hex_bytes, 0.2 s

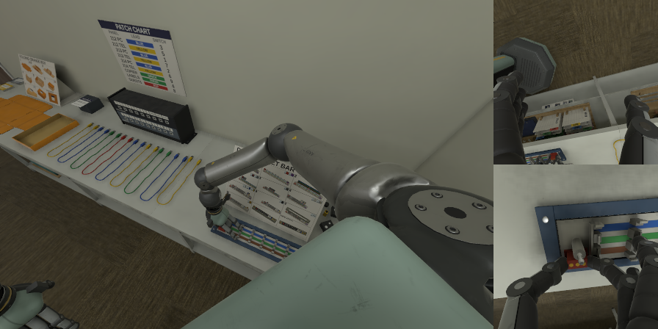R -109 807 328, 7 100 -6, 92 -9 -39, 19, tips 0 -17 144, 23 78 145, 0 19 145, -23 77 145. L -504 630 34, 1 100 0, -71 1 70, 126, tips 0 76 145, 23 -74 147, 0 -74 147, -23 -74 147. Base. Head -30 50. Camera 840, 0 77 64, 100 0 0

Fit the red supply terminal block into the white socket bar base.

8048027DB800800800F748007E381780080080080083882A8008008007FE804801800800800000800800800800800800800800800800800800800800800800800
